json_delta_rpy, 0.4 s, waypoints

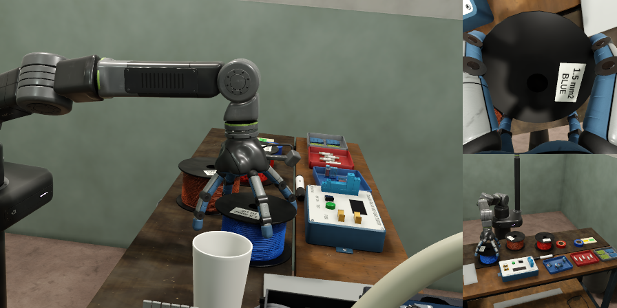R 693 -136 61, 14 -3 -99, -82 -56 -10, 150, tips 0 -98 139, 95 1 141, 0 91 143, -90 0 144. Camera 831 -1053 441, -18 95 -27, 97 21 9

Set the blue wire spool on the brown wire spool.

{"arm": {"position": {"x": -39.9, "y": -1.1, "z": 5.6}, "rotation": {"roll": 1.6, "pitch": 7.3, "yaw": 0.3}, "grip": 0.50, "thumb": {"thumb_x": 0.0, "thumb_y": 33.4, "thumb_z": 10.6}, "index": {"index_x": -51.6, "index_y": -0.2, "index_z": 9.3}, "middle": {"middle_x": 0.0, "middle_y": -66.7, "middle_z": 2.5}, "ring": {"ring_x": 64.5, "ring_y": 0.0, "ring_z": 3.0}}}
